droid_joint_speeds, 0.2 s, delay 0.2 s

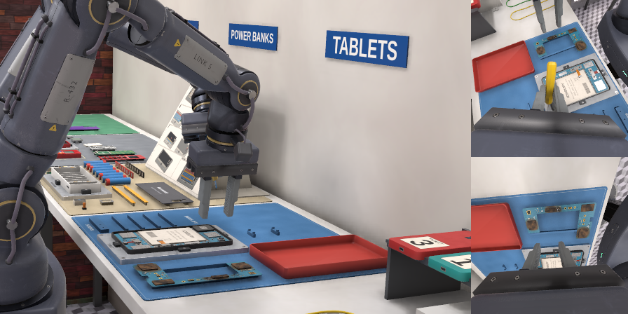R joints -1 18 11 105 -12 59 -73, 422 -144 966, 0 22 -97, -100 -1 0, 36. L joints -14 34 -4 84 18 68 68, 489 40 995, -13 -55 -82, -91 40 -13, 15. Torso joints 470. Base. Camera -86 -1355 1301, 40 90 -18, 92 -40 4

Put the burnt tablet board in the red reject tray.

[-0.02, 0.23, -0.18, 0.21, -0.41, -0.36, 0.24, 0.67, -0.09, 0.42, 0.03, -0.69, -0.52, 0.38, -0.63, 1.00, 0.000, 0.000, 0.000, 0.00]
